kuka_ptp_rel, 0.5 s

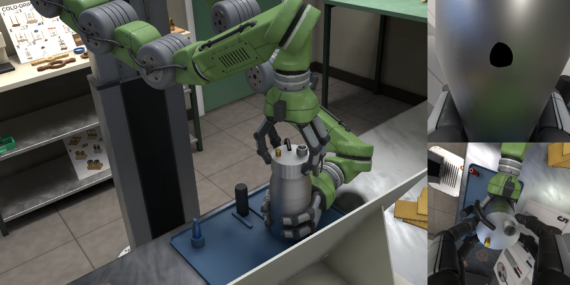R joints -24 63 -3 56 110 160 108, 634 44 177, -2 0 -100, 90 43 -1, 56, tips 19 -37 146, 18 35 146, -18 37 146, -18 -37 146. L joints 5 37 -1 37 115 -99 15, 641 2 50, 19 -97 -13, -98 -19 2, 31, tips 18 26 143, 18 -21 143, -18 -21 144, -18 22 143. Torso joints 729. Base. Camera 1205 -391 638, -78 38 -50, 48 87 -9

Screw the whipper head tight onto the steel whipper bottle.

R: PTP_REL {A1 0.00, A2 -0.06, A3 -0.03, A4 0.03, A5 0.14, A6 -0.15, A7 0.14}
R: GRIP(60.0)
R: SET_thumb({thumb_x 0.1, thumb_y -30.2, thumb_z 8.0})
R: SET_index({index_x -2.0, index_y 40.4, index_z 14.5})
R: SET_middle({middle_x -2.0, middle_y 42.5, middle_z 13.3})
R: SET_ring({ring_x -2.0, ring_y -42.4, ring_z 13.6})
L: GRIP(15.5)
